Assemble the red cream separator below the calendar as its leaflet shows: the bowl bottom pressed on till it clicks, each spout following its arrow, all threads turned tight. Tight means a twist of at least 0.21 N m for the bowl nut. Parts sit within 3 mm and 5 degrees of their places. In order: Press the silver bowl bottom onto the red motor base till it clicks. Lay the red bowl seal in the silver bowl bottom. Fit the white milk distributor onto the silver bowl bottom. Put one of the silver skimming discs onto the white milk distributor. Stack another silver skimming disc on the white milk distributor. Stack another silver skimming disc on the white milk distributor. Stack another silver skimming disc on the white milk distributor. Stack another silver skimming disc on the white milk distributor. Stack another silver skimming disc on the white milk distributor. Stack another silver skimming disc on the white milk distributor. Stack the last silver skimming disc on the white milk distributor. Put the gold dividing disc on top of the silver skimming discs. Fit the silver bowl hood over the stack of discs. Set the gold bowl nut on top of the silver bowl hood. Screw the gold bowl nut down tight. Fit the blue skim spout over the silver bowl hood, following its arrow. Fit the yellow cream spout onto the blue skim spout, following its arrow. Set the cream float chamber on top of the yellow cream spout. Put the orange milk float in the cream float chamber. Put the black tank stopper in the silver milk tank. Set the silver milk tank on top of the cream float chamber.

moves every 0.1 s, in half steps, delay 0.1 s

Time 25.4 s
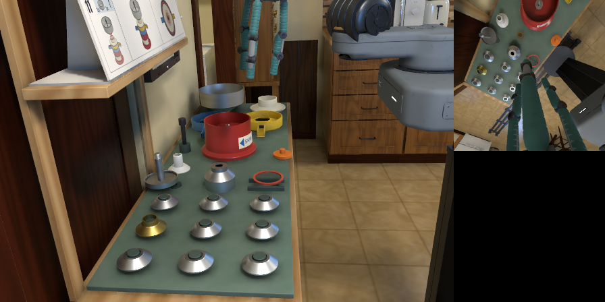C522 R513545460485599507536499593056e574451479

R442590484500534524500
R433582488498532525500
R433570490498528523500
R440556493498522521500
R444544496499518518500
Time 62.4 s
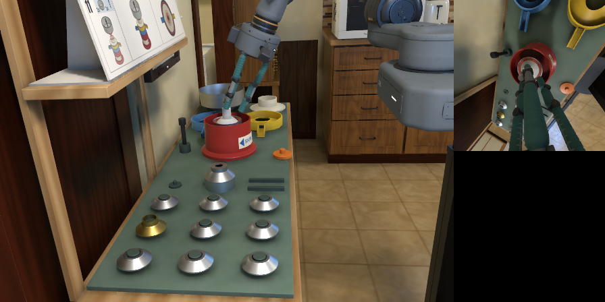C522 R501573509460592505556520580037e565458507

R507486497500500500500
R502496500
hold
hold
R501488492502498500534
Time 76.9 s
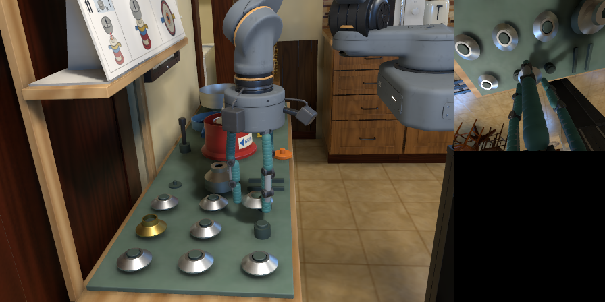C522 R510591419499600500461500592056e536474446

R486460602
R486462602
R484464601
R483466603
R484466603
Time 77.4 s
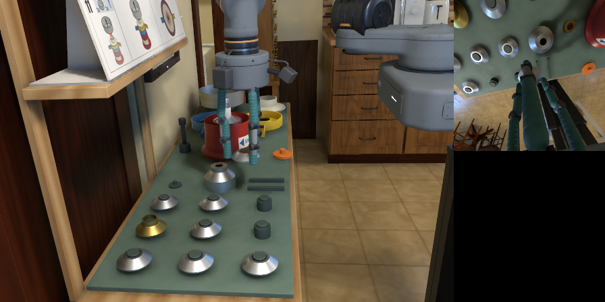C522 R506580446500600499461500592056e539464468

R484466603
R484466603
R484468603
R484468603
R484468603
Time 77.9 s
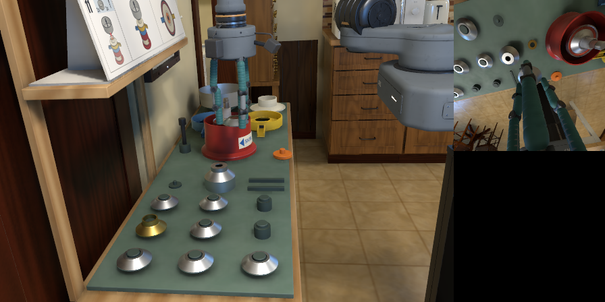C522 R502571473500600499461501592056e544460486

R485470605
R483470605
R484472603
R486478590
R489486571
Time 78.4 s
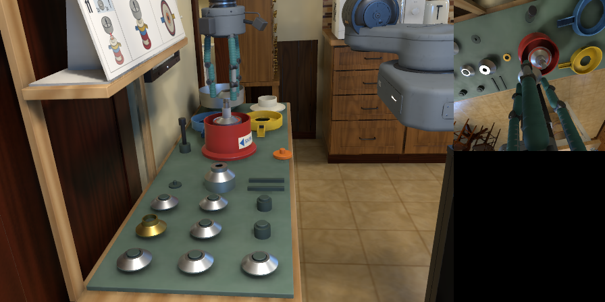C522 R497563501500600499461501592056e548459500

R494502544
R497518517
R499520504
R498514500
hold
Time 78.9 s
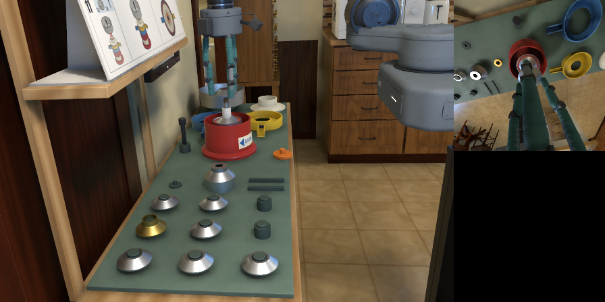C522 R496565509500600500461500592056e546460505

R502502500
hold
hold
R500506500
R500514500
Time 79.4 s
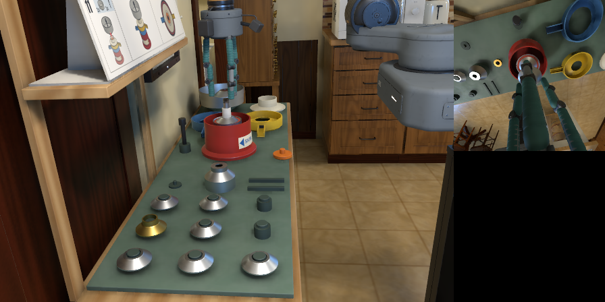C522 R496566509500600500461500592056e546460505

R500528500
R500538500
R500540498
R500540498
R500534500
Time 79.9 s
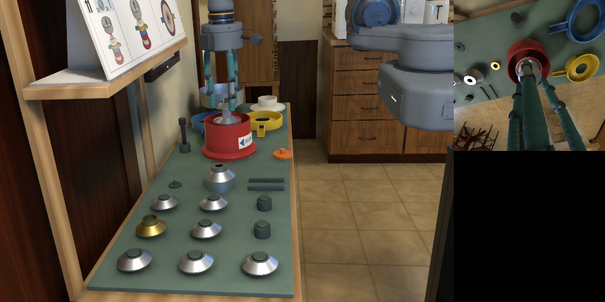C522 R496574509500600500462500592056e542463506

R500528500
R500522500
R500516500
R500510500
R500506500
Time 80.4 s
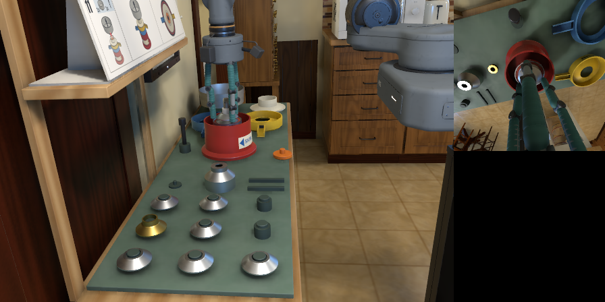C522 R496581509500600500462500592056e539466506

R500504500
hold
hold
hold
R500500500500500500514
hold
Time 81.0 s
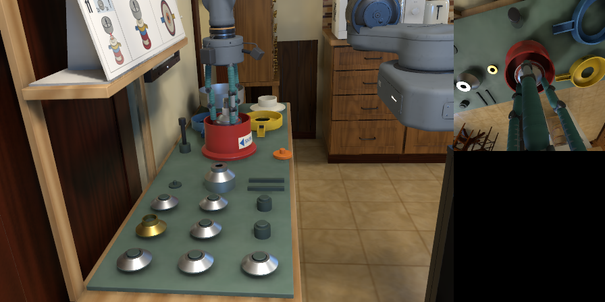C522 R496582509500600500461500592056e538466506

hold
hold
hold
hold
R500492500
R500478500
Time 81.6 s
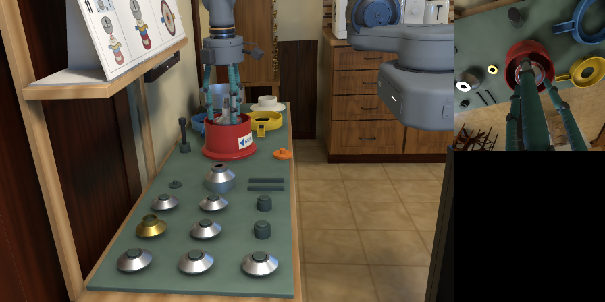C522 R496582509500600500461500592071e538466506

R501468494
R503464481
R504472455e516490479
R506488422
R510502400
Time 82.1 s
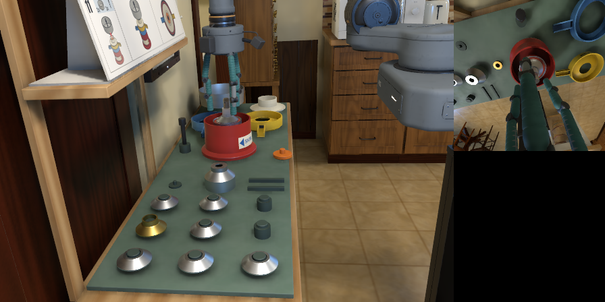C522 R496574504500600500461500592071e543463504

R510508390
R510510390
R510510392
R511510394
R511510394
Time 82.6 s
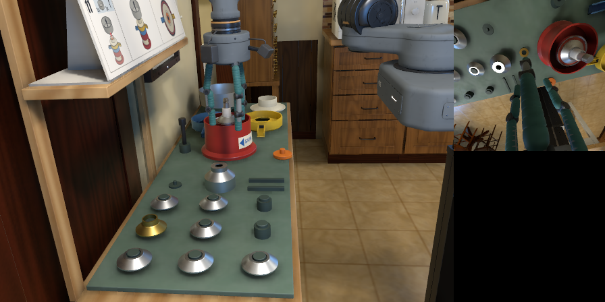C522 R499576476500600501462499592071e541462488

R510512392
R509512393498498500500
R509512395
R511512394
R510512392
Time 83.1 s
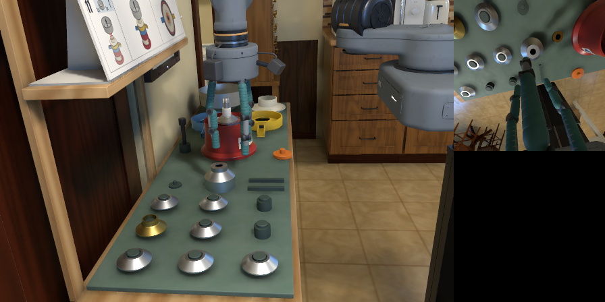C522 R502579448500600501461500592071e538464470

R509512393
R509514395
R511514396
R511516394
R509516395e498534433
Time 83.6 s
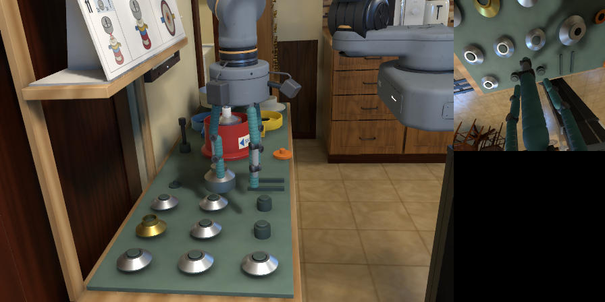C522 R505583419500600501461499592071e536469450

R509518395e497538429
R511520396
R511522404
R507524419
R504524444
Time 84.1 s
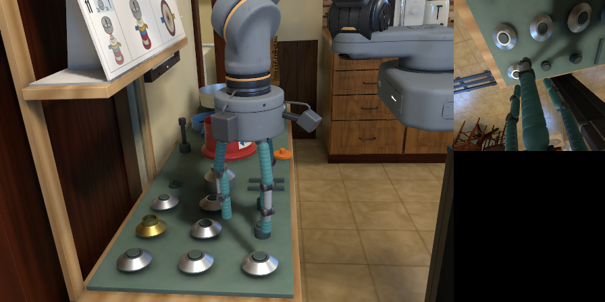C522 R508588391500600501461499592071e535479430

R501524471
R499522492
R500518500
R500510500
hold
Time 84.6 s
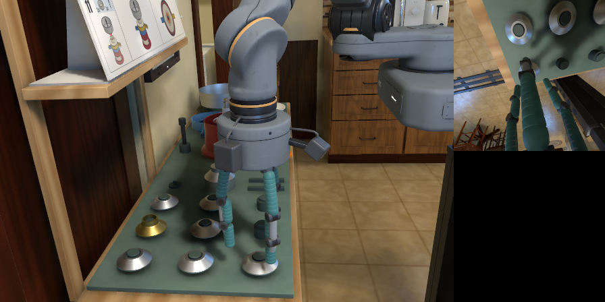C522 R509594384500600500461500592071e534484423

hold
hold
R502512502
R504526501
R502530500
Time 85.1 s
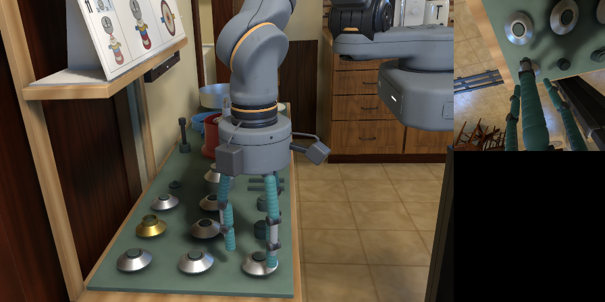C522 R509596384500600500461500592071e534485423

R500526500
R500522500
R500516500
hold
R500502500
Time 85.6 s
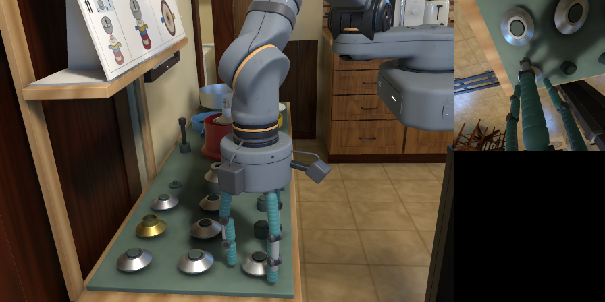C522 R509602384500600500461500592071e533489421

hold
hold
R500500500500500500482
hold
hold
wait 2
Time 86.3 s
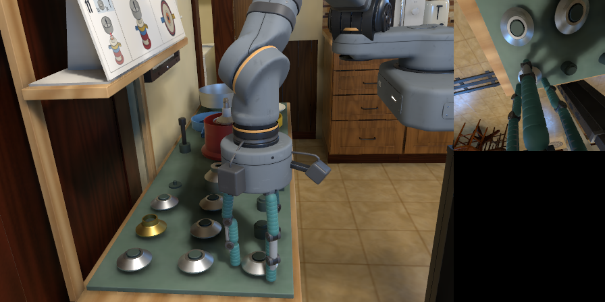C522 R509602384500600500461500592057e533489421

hold
R500492500
R500478500
R499468514
R497464539
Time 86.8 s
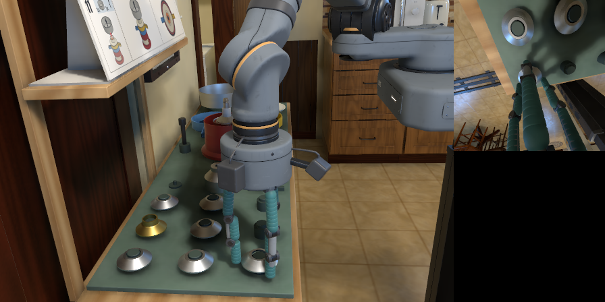C522 R509600383500600500461500592057e533487422

R494462566
R492460589
R490460601
R490460601
R490460601
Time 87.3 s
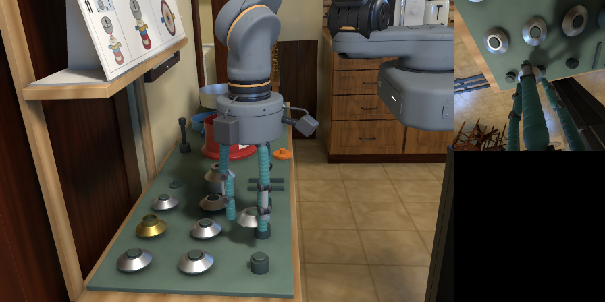C522 R507590402499600499461500592057e535476437

R490462601
R489462604
R489462604
R491464603
R491466603
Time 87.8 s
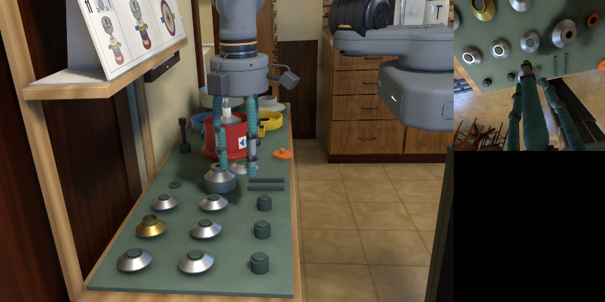C522 R504579429499600499461501592057e538466459

R489466604
R489464604
R489466604
R491468605
R491468605
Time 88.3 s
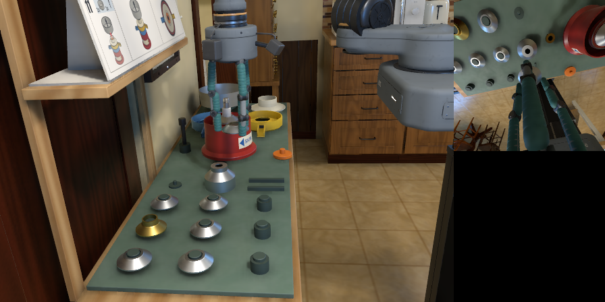C522 R501570457500600499461501592057e544459479

R489470606
R489472606
R489474606
R489476606
R490482608
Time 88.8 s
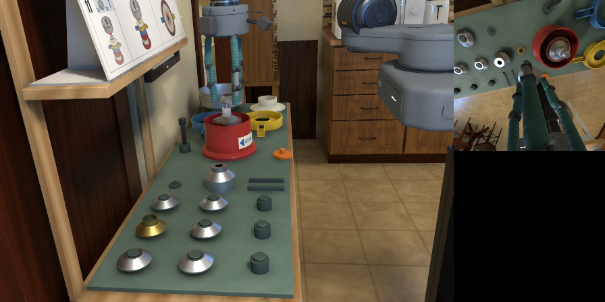C522 R499561485500600499461501592057e549457494

R490494598
R492508579
R493518552
R496526523
R499526504
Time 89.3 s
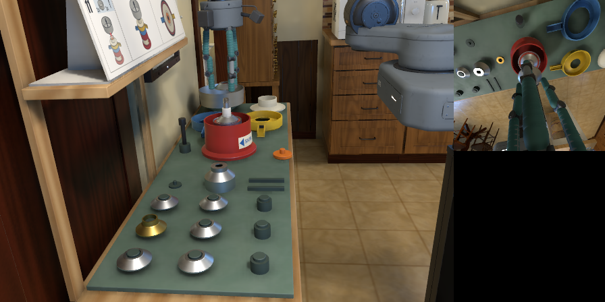C522 R496561508501600499461501592057e548459505

R500520498
R500510498
hold
hold
R500500500
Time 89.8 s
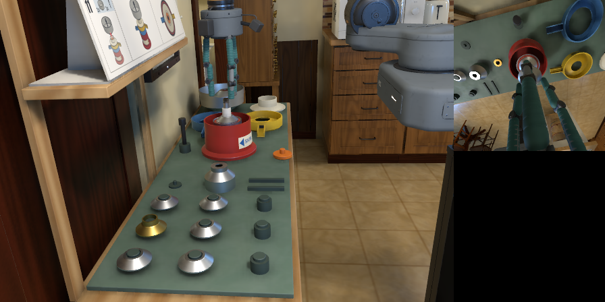C522 R496565509500600500461500592057e546460505

hold
R500504500
R500508500
R500520500e495510505
R500534500e489516508
R500540500
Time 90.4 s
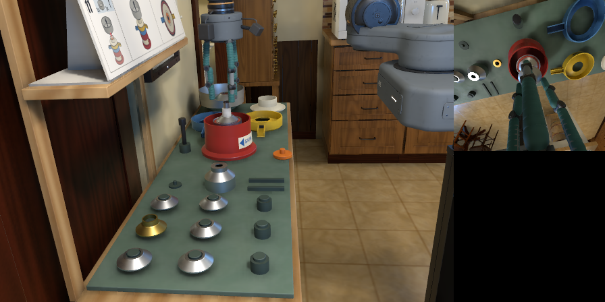C522 R496569509500600500461500592057e545461506

R500542500
R498538500
R498532500
R500524500
R502518500
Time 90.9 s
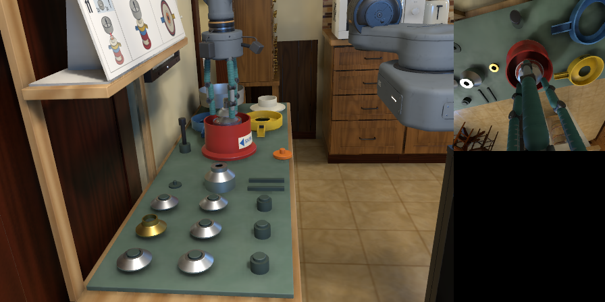C522 R496579509500600499461501592057e541465507

R502512500
R500508500
R500506500
hold
hold
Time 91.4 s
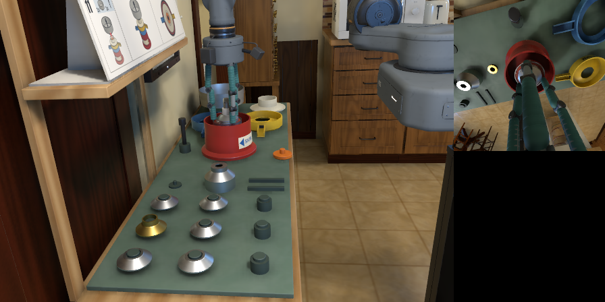C522 R496582509500600499461501592057e539467507

hold
R498500500500500500523
hold
R500500500
hold
hold
